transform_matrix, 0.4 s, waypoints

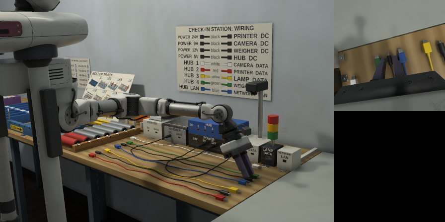R 724 -371 28, -1 -49 -87, -100 3 0, 21. Base. Camera -360 -1030 523, 71 67 -21, 68 -73 -4
matrix: -0.030 -0.999 -0.012 0.724 -0.871 0.032 -0.490 -0.371 0.491 -0.004 -0.871 0.028; gripper: 0.021
base: 0.000 0.000 0.000

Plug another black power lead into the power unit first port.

matrix: -0.030 -0.999 -0.012 0.723 -0.871 0.032 -0.490 -0.371 0.490 -0.005 -0.872 0.009
